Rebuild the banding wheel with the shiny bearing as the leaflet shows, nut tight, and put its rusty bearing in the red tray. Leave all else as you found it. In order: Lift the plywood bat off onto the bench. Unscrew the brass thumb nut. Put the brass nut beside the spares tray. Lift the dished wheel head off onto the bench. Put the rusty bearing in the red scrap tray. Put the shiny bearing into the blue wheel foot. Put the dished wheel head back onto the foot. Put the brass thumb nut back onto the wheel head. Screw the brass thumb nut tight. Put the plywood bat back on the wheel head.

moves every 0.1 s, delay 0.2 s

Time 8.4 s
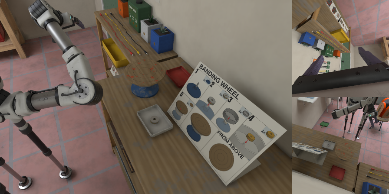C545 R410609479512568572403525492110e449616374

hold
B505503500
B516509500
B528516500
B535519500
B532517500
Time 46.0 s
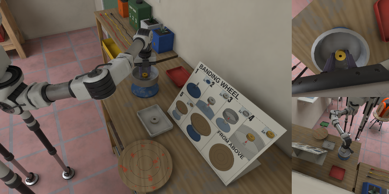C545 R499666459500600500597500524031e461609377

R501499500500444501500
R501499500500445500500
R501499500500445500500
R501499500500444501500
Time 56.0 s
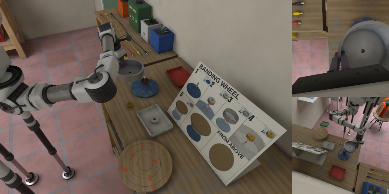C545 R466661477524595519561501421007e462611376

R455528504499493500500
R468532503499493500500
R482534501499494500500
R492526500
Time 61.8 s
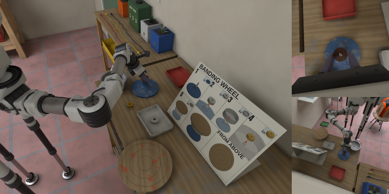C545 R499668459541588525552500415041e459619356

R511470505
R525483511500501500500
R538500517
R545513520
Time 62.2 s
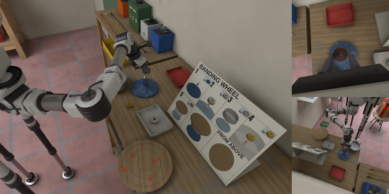C545 R503655461541588525552500414041e459614358

R545519520501501499500
R544521520
R544521520500501499500
R544521520
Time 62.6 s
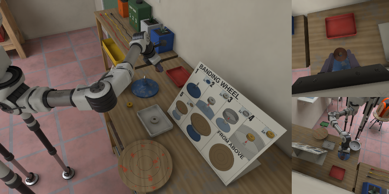C545 R522661469541588524550500414041e462617370

R544520520
R544520520501501499500
R543519519
R535516516
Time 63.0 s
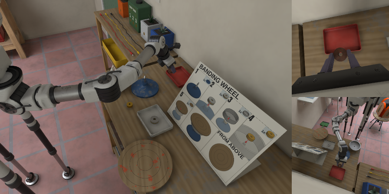C545 R540670478541588524550500413041e464623388

R525512511
R513506506
R505502502
hold
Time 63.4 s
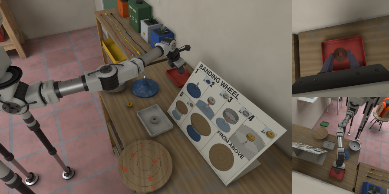C545 R553677484541588524549501413041e460629410

hold
R500508500
R500516500
R500519500
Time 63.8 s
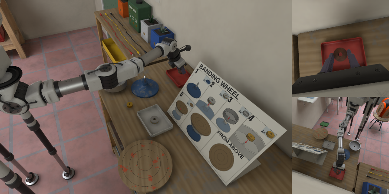C545 R554677484542588524549500413041e460629413

R500516500
R500512500
R500509500500500500514
R500504500500500500510
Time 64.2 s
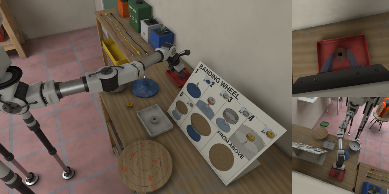C545 R554685484542588524549500413041e460633413

hold
hold
hold
hold
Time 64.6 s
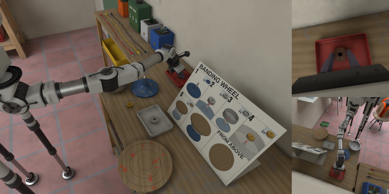C545 R554686484542588524549500413048e460634413

R500500500
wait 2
R500487500
R500472500
R500458500499502500500
R499452499499503501500
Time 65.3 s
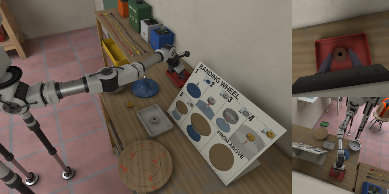C545 R554685484542588524549500413051e460633413

R498448499500503502500
R498448495500504502500
R494451488499504502500
R489457477499504502500
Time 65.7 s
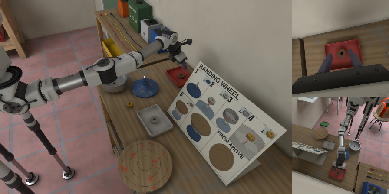C545 R554664484541588522546500411051e458623417

R485469467499504503500
R481481460499504503500
R478490456499504502500
R477494453499504502500e504496435
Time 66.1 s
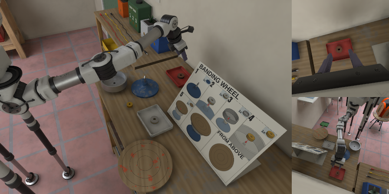C545 R550646475540590519541501409051e459613406

R476495452499504503500
R476496451499504503500
R476496451500504503500
R476496451500503503509
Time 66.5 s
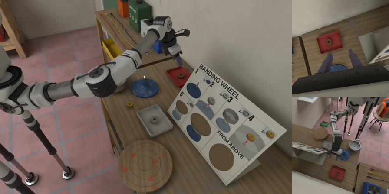C545 R540642455539591515535500406051e462610379

R476496452499503503500
R476495452499504503500
R476495452500504503500
R476496451500504503500
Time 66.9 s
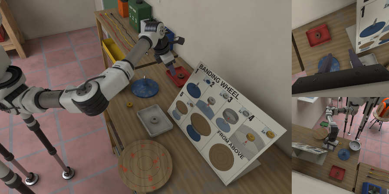C545 R530640434537592512530501405052e457607356

R476499452499504503500e479504460
R476503453499504503500e477506461
R479517458499504503500
R483532466499505503500
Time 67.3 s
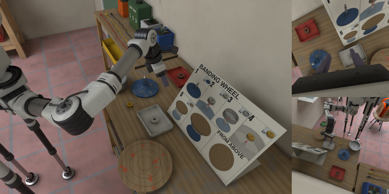C545 R520638414535593509524501403060e448607338

R489544479499505503500
R495550490500504503500
R498553496500504503500
R499552499499504502500
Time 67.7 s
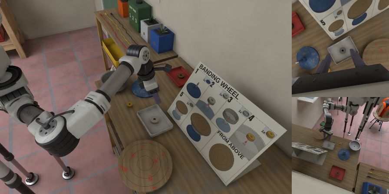C545 R513649399532595506517500401060e440613325

R499543500499503501500
R499532500500502501500
R500518500
R500507500
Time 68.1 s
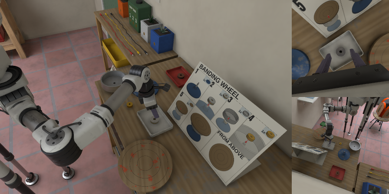C545 R512671398529596503512500401060e441622324

hold
hold
R499510502
R498520503500500500492
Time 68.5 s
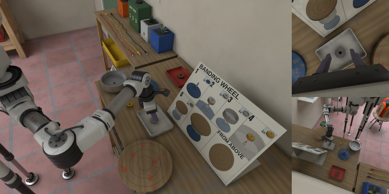C545 R512676398529596503511500401060e441624324

R498524503e502515501
R499522501
R500514500
hold
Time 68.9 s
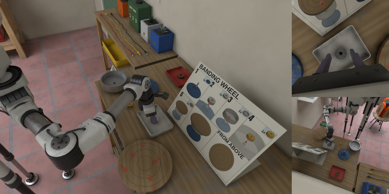C545 R512682399529596503511500401053e442628324

hold
R500500500500500500460
R500500500500500500460
R500500500500500500460
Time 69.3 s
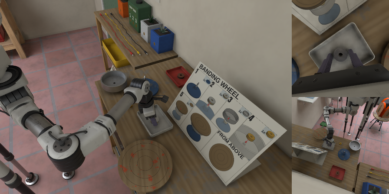C545 R511686399529596503511500401052e442630324

hold
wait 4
R500489500
R500478500500499500500
R499472505500497500500
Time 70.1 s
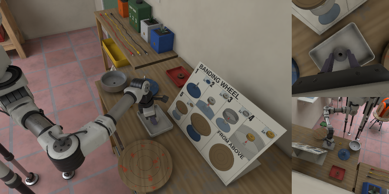C545 R511686399529596503511500401041e442630324

R497472512500494500500
R495475528500493500500
R492479541499492500500
R491482548499492500500
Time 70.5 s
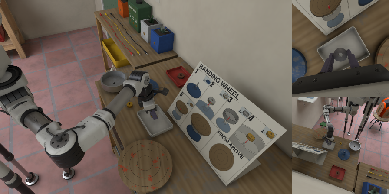C545 R511675402529596505516500401041e442624325

R490484550500492500500
R490485550501491500500e518494531
R491485550501491500500e518496534
R491485550500491500500
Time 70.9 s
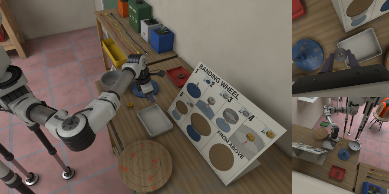C545 R507667421528596507527500404041e450619336

R490485550500491500500
R490486549500491500500
R491489547500492500500
R493496536501492499500
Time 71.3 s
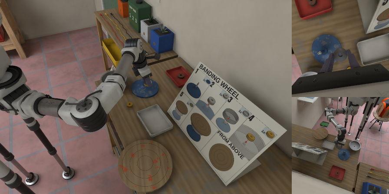C545 R503661443526596511540500408041e457616352

R495503523501493499500
R498504510500495500500
R499501504500498500500
hold
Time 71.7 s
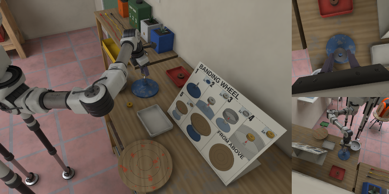C545 R500659459525596514550500414041e461615364

hold
R501509499500500501500
R501517499
R501520499
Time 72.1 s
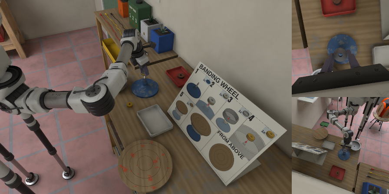C545 R499659460525596515552500415041e461615364

R500519499
R500519500
R500519500
R500516500
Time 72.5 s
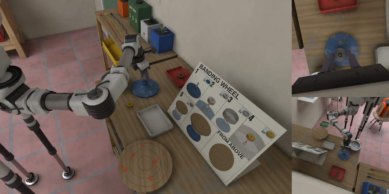C545 R500667459524596515552500415041e461619364

R500511500
R500505500
R500501500
hold
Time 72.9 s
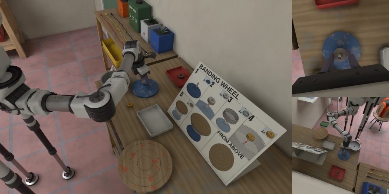C545 R500674459524596515552500415040e462622364

hold
R500500500500500500514
R500500500500500500512
hold
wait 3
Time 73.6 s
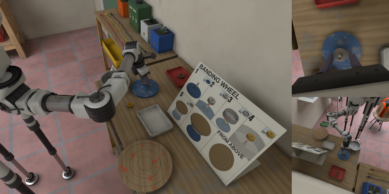C545 R500674459524596515552500415053e462622363

R500494500
R500483500
R498471501500499500500
R494463502500498500500e498484502
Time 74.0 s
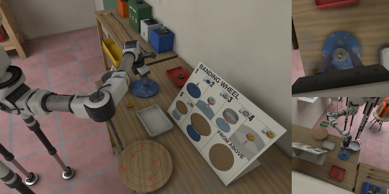C545 R500673459524596515552500415052e462622363

R483470506500496500500e499488504
R467487512500495500500e500494505
R457502516500495500491
R454508517500495499500
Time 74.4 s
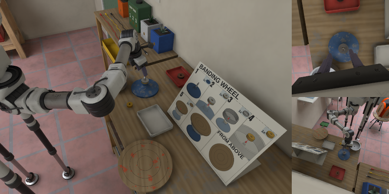C545 R494660461524596516555500417052e461616364

R454510517500495500500
R454511517500494500500
R454511517501494500500
R454510516501495500492
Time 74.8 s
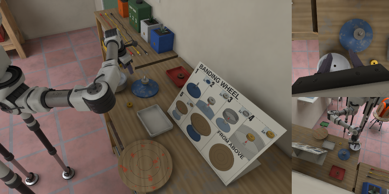C545 R474663469523596518562500421047e461615367

R455510516500495500487
R456510516500494500500
R461509514500495500500e502503523
R469507511500496500500
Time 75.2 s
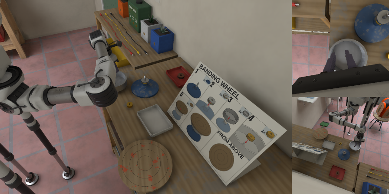C545 R455668476522595520568500427030e462615375

R481504507
R492502503
hold
hold
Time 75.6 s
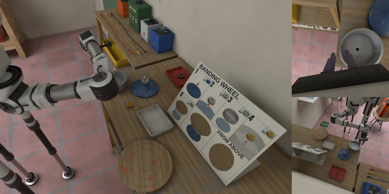C545 R443670480522595521571499430030e463615383

hold
R500512500500499500500
R499524499500499500491
R499529499
R499525499
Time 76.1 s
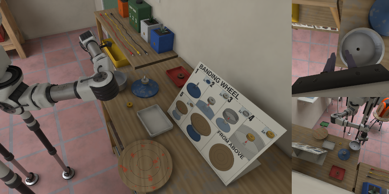C545 R443672480521595522572500430030e463616383

R499515500
hold
hold
R500500500500500500479
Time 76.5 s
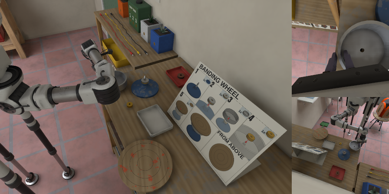C545 R443682480521595522572500431022e464621383

hold
hold
hold
hold
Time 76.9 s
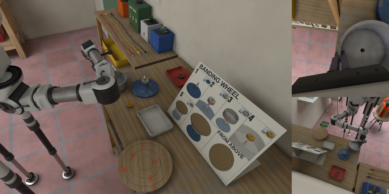C545 R443682480521595522572500431007e464621383

hold
R500490500
R502479499500501500500
R510468498500504500500
R519462498499506499500e498486495
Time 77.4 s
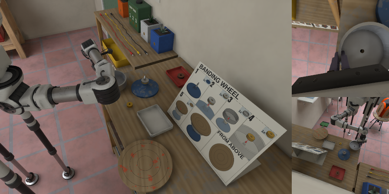C545 R443680480520595522572501431007e464621383

R531465497499506499500e497486494
R539472497500505499500e497488491
R544477496500505499500e498492489
R545479495499506499500
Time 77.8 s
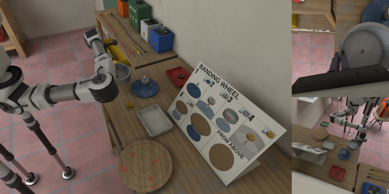C545 R453666479522595520566501425007e463615380

R546481495499506498500
R546482495499505498500
R546482495499505499500
R544484496499505499500
